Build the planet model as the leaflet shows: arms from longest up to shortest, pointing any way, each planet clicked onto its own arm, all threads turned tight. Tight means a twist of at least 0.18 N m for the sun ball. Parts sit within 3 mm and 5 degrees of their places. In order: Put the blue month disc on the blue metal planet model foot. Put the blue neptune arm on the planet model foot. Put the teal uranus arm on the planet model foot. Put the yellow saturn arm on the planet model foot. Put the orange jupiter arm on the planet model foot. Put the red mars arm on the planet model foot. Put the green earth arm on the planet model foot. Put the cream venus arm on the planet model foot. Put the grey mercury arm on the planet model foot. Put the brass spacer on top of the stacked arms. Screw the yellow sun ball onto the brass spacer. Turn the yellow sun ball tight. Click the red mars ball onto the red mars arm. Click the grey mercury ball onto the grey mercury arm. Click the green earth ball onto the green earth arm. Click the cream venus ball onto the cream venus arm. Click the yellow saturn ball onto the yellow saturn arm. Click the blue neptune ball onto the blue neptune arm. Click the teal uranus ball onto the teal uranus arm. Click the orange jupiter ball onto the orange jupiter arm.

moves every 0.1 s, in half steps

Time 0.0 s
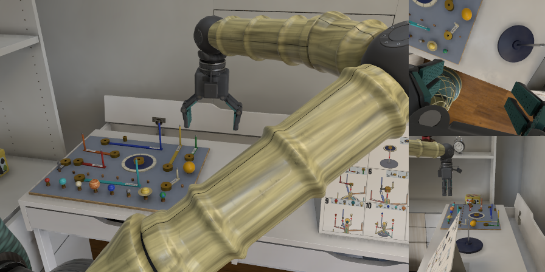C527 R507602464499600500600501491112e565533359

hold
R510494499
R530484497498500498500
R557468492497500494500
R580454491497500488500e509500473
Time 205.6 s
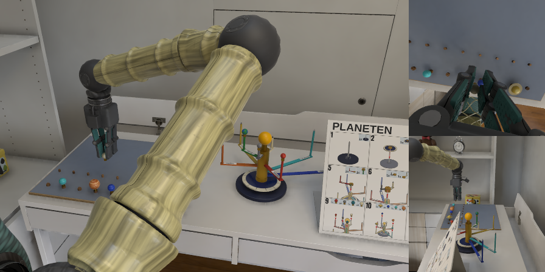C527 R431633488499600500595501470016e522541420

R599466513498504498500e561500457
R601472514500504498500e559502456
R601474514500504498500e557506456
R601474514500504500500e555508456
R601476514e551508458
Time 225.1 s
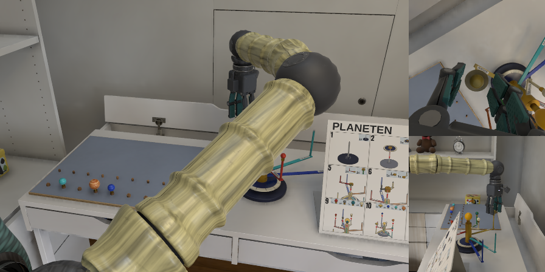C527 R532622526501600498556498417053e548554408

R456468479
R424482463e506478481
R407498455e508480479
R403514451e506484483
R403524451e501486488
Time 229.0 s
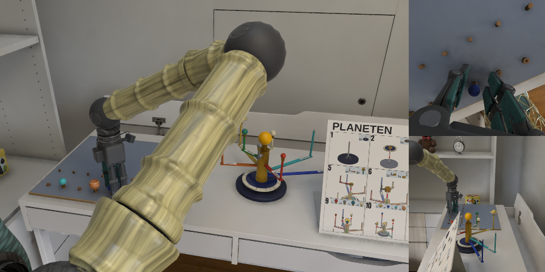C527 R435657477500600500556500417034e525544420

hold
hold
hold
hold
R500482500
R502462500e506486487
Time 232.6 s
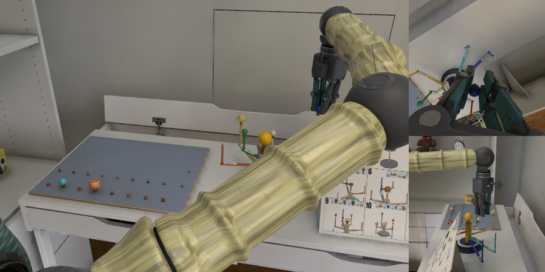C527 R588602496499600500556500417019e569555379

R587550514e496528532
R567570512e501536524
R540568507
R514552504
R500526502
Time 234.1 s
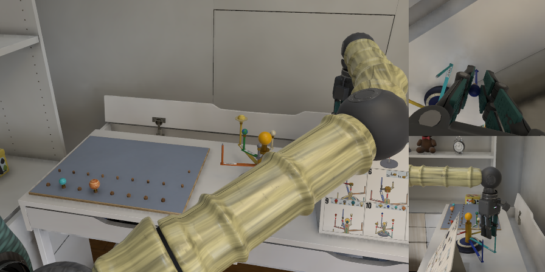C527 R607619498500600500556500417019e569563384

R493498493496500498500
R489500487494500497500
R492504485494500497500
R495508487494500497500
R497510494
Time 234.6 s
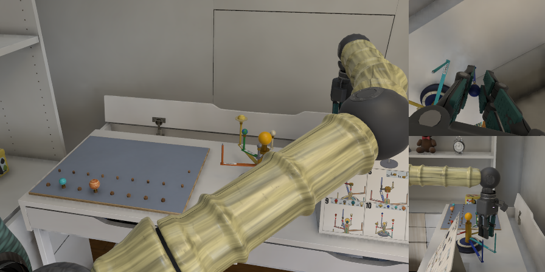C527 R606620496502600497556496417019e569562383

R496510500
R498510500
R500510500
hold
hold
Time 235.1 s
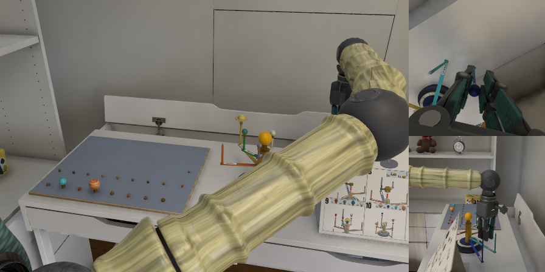C527 R605623496502600495556495417019e570563383

R500496500
R500490500
R498494500
R498500500
R498506500
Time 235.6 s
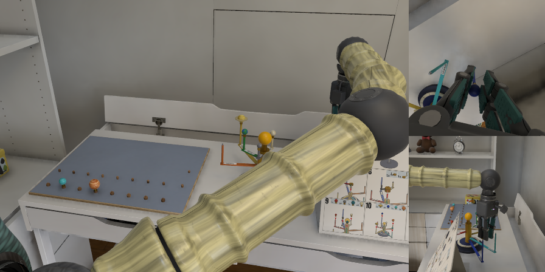C527 R606622496502600495556495417019e569563383

R498508500
hold
hold
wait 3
R500496498
hold
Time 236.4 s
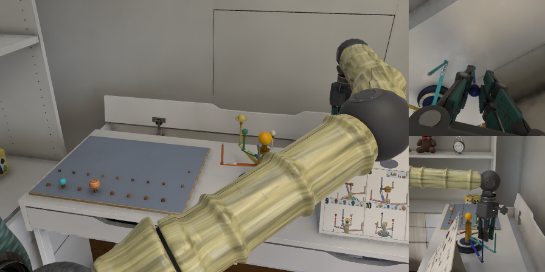C527 R606623496502600496556495417019e570563383

hold
hold
R498504498
R498510498
R498514498
R498516500
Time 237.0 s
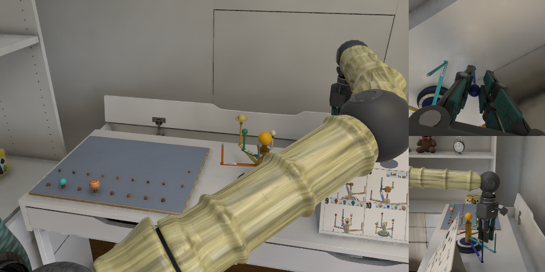C527 R606624496502600496556496417019e570563383

hold
R498514498
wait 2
R498506498
R498500498e502504500
R498494498e502504500
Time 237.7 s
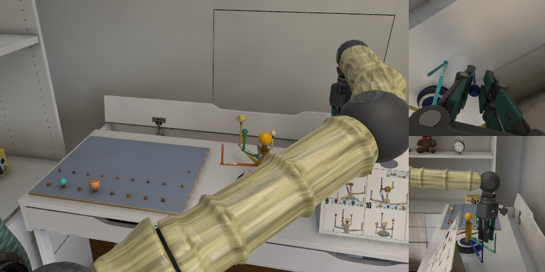C527 R606624496502600496556495417019e570564383

R498488498
hold
hold
R498488500498500500513
hold
hold
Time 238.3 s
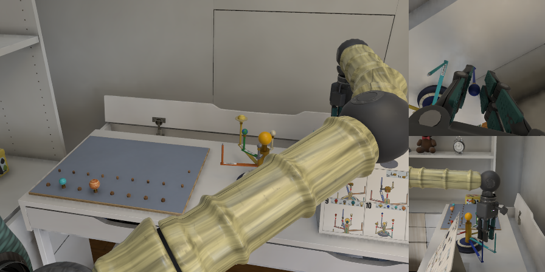C527 R606623495502600496556495417032e570563383

R498496500
hold
hold
hold
hold
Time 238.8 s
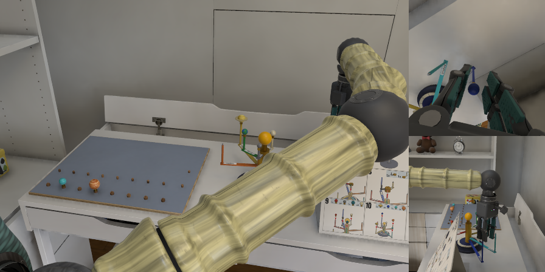C527 R606623495502600495556495417032e570563383

hold
R498480500
R494456499500500500503
R476430497
R454418497
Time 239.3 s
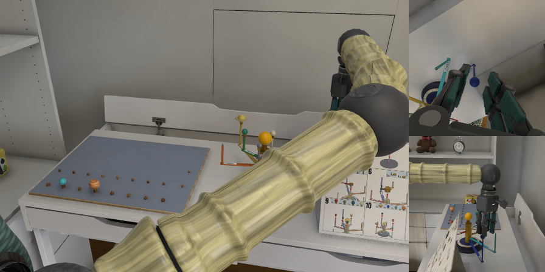C527 R605617495502600495556495417036e568560383

R426426498e496470481
R402446495e503478478
R392472494500500500500
R390490495
R390504493e502490486
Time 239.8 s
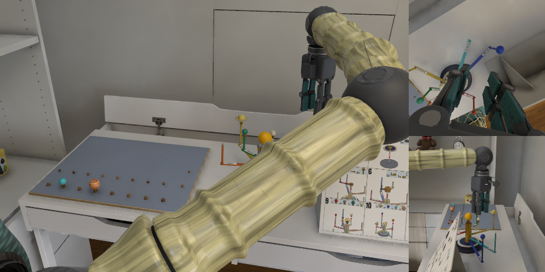C527 R582602494503600496556495417035e568552377

R390514493500500502500e501494490
R388518495502500502500e500494496
R386520495e498496502
R388522495
R390526495
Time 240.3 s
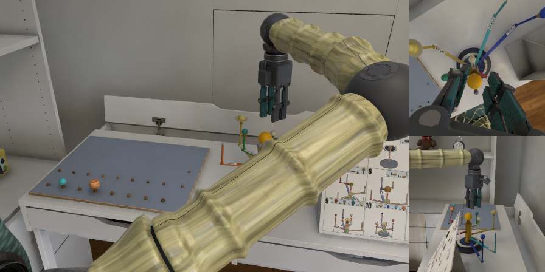C527 R549607493503600497556496417035e567550376

R390524495e488490517
R388524495e488494521
R390524495e483490522
R390526495502500502500e479488526
R388524495e475486529
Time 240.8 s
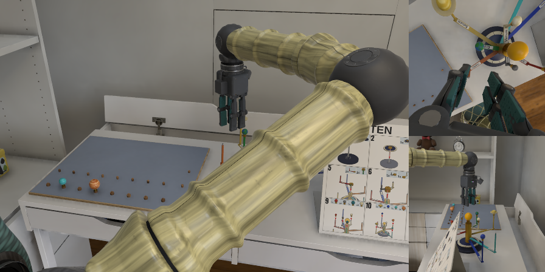C527 R522612491503600497556496417035e563546382

R388524495e472486535
R388524497e469488539
R390524497
R390526495502500502500
R388524495e461486542
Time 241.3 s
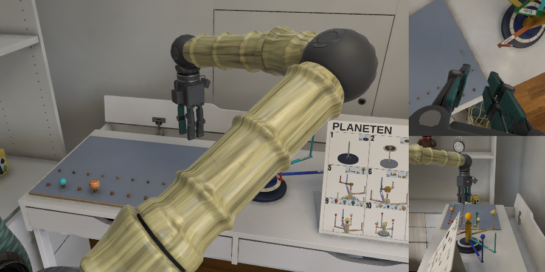C527 R489619490502600498556497417035e553541392

R390524495e459492546
R390526495e452490549
R390524495e446488548
R388522495502500502500e444488548
R390522495e440490549
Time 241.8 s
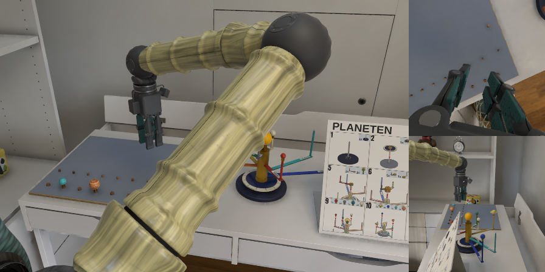C527 R459626488502600499556498417035e538537405

R392522496e436490549
R390524495e434494549
R390524495e432496549
R392526496502500502500e428496548
R392528496e424498546
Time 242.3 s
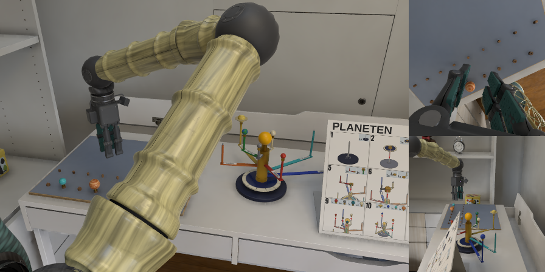C527 R429632487501600499556499417035e519535419

R392528496e422504545
R394530498e421506543
R398536496502500502500e419510543
R404542495e423516539
R430542498e442518530
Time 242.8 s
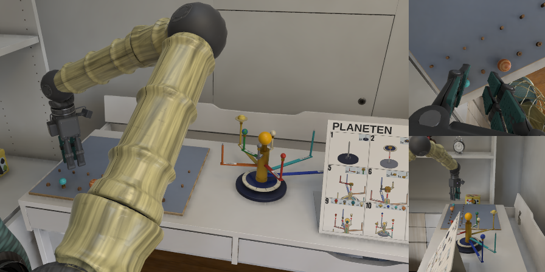C527 R400642486501600500556499417035e496537431

R460536499e463518522
R484520500
hold
hold
hold
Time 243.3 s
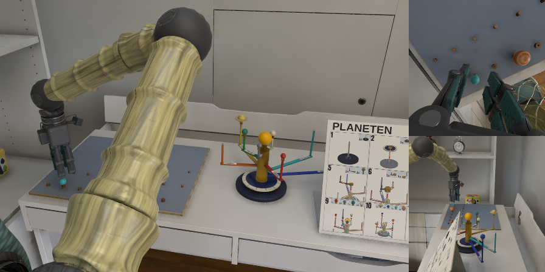C527 R395647485500600500556500417035e491540434

hold
hold
R500500500
R502502500
hold
R500500500
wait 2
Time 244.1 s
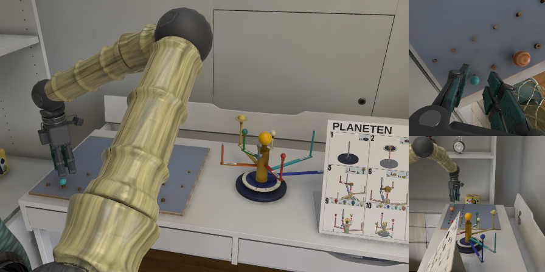C527 R395647485500600500556500417035e491540434

R500520500
R498540502
R498546502e494524515
R500538502e499522512
R502522500e499512506
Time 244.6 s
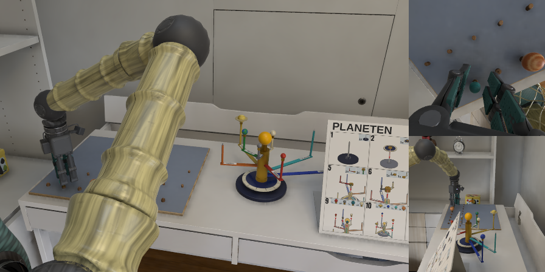C527 R395655486500600500556500417035e490544436

hold
hold
R498498500500500500464
hold
hold
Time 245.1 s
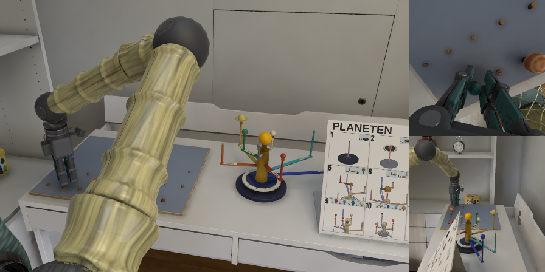C527 R395657486500600500556500417022e490544436

hold
hold
hold
R502484498
R508468501
R538460504e537484480
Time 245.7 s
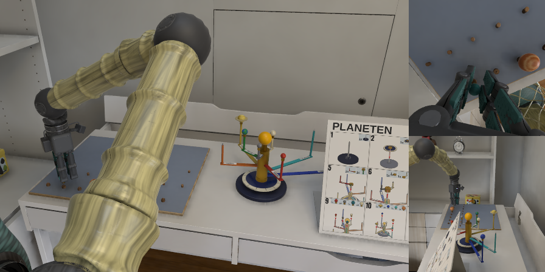C527 R396652486500600500556500417019e491542435

R569460510e561488473
R591462514e576490466
R597464513e579490463
R599464513e577492461
R601466516e573494460
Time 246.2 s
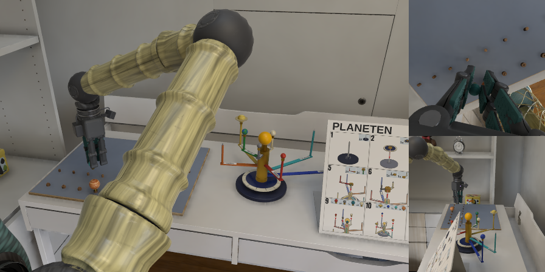C527 R422642490500600500556500417019e511539426

R603470516e571498460
R603470516e569500458
R601468516e565502457
R601470516e561502457
R603470516e557504458
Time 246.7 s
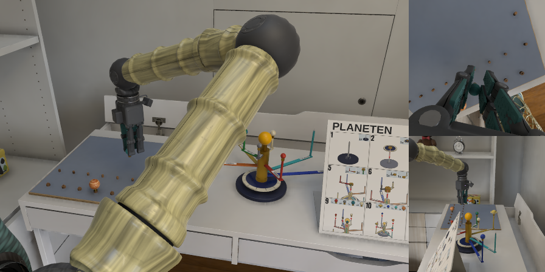C527 R450634494500600500556500417019e530540414

R603470516e555506458
R601470514e551506458
R601470516e547508461
R601470516e545508461
R601470516e541508462
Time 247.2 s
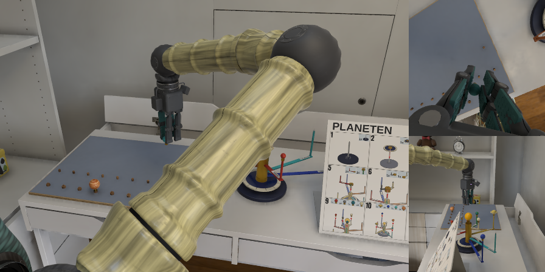C527 R478626499500600500556500417019e544542403

R601470516e538510464
R601470516e534510468
R603470516e532510469
R601470516e527510473
R601470516e523510476
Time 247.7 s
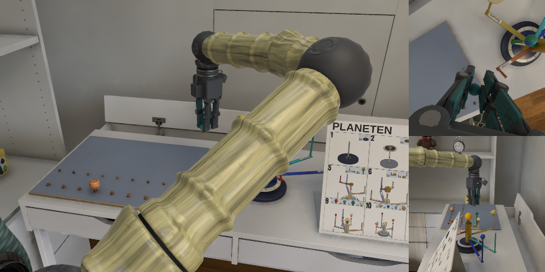C527 R507618503500600500556500417019e554545394

R601470516e521508478
R601468516e518508482
R601468516e514508485
R601470516e511508489
R601470516e507506495
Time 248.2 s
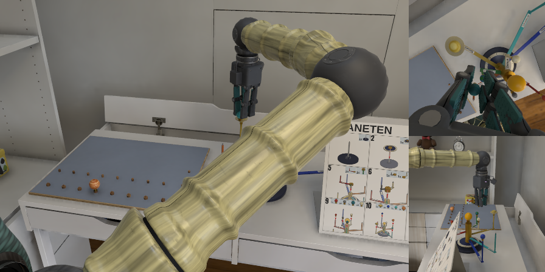C527 R532611507500600500556500417019e559548390

R601470516e504506498
R601472516e502508504
R601474516e499508508
R603478516e496510514
R605482518e494514521
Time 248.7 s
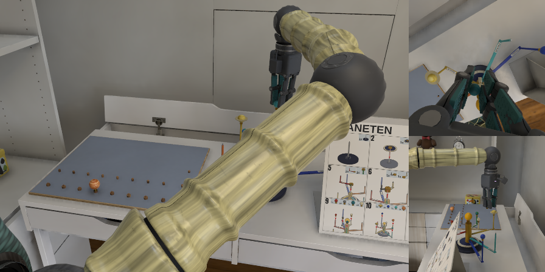C527 R561603511500600500556500417019e559551391

R605490518
R603504518
R599520517500500498500
R583544516
R565566511e501546526
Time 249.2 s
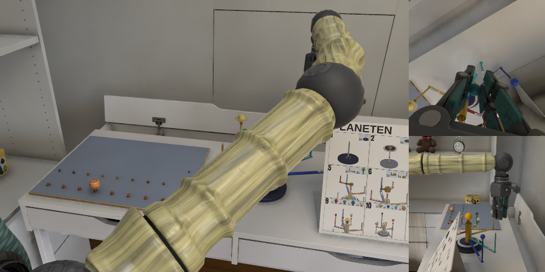C527 R590609516499600499556500417019e556557400

R537566508e507542513
R513552506
R500524502
R496504500
hold
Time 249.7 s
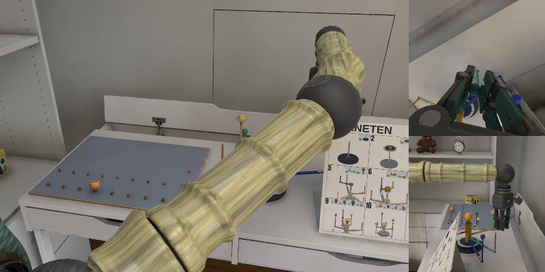C527 R594618517500600500556500417019e557564402

hold
R499504490502500502500
R496506481
R496506481
R495506489
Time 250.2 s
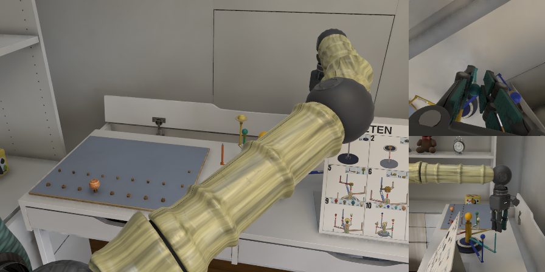C527 R594620514500600501556501417019e560563398

R496510496
R498510498
R500510500502500500500
R498508500
hold
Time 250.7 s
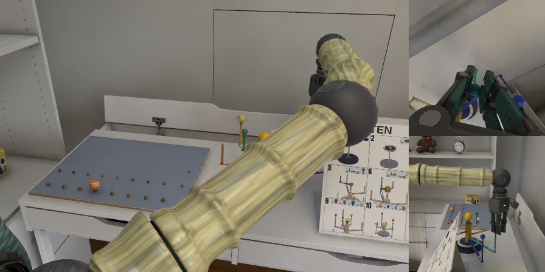C527 R593623513499600501556502417019e561564397

hold
R498498500
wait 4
R496498500
hold
hold
R498504500
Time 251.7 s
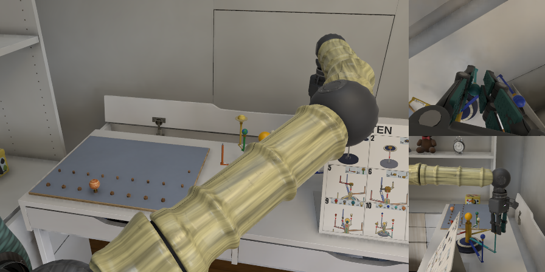C527 R593623513499600502556502417019e561564396

R498510500
R496516498
R496520498
R498520500
hold
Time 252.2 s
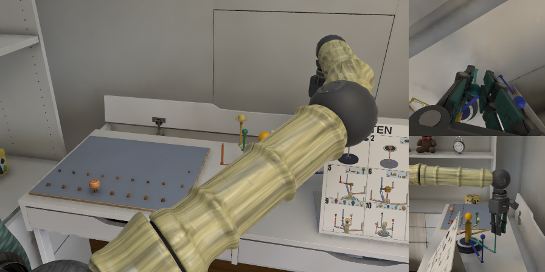C527 R593624513499600502556502417019e561564397

R496518500
hold
R496516498
R496504498
R496494498
R496492500
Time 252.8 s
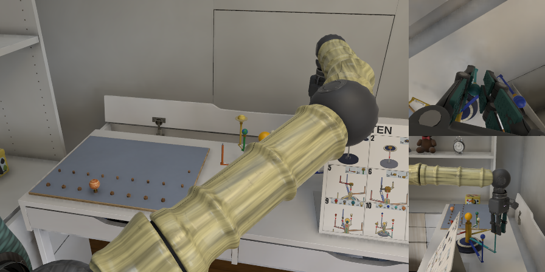C527 R593623513499600501556502417019e561564396

hold
hold
R498494500500500500513
hold
hold
hold
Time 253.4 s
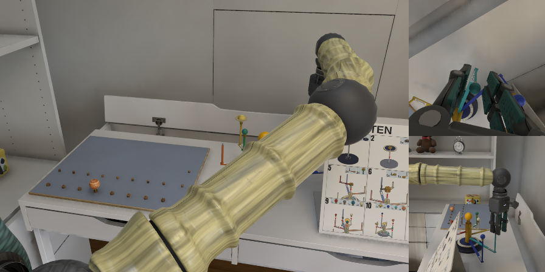C527 R593622513499600501556501417033e561563397

hold
hold
hold
R496480498
R490460497500500500513e498490496
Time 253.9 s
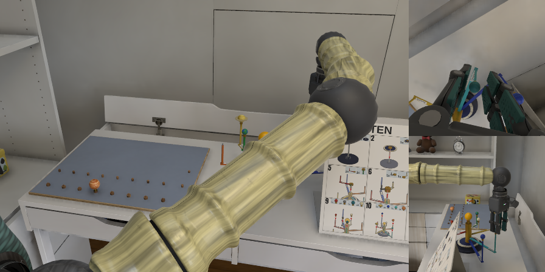C527 R593620513499600501556501417033e561563397

R467440492
R439436489
R411448484
R396470480e512472465
R392490478e514482467
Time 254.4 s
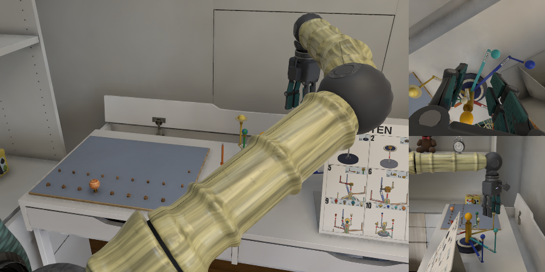C527 R575608510500600502556501417046e562555390

R392500478e509484475
R390506479e504486482
R388510479e501488488
R388514479e499488494
R390516479e496490500
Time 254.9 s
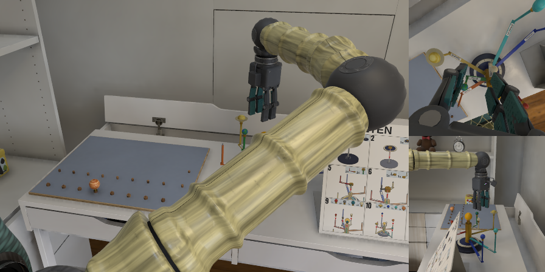C527 R546610504500600501556501417046e563550384

R390518479e492488503
R390518479498500500500e489488509
R390516479e486488513
R390518479e482486518
R392520480e480486518
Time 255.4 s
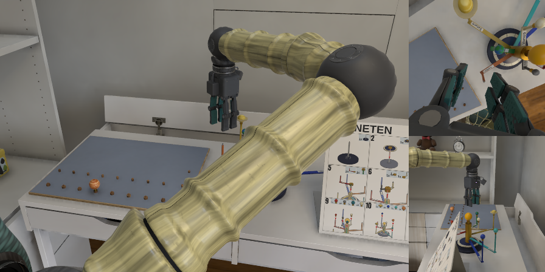C527 R516615498501600501556500417046e560546386

R390518479e477484522
R390518479e473484525
R391518482e471484529
R391518482e466484532
R392516480e462482534
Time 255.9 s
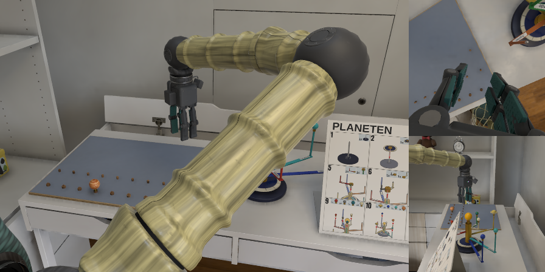C527 R483620492500600501556500417046e552541394

R392518480e460482536
R392518480e455482539
R392520480e451484541
R392520480e447486542
R392522480e445488544
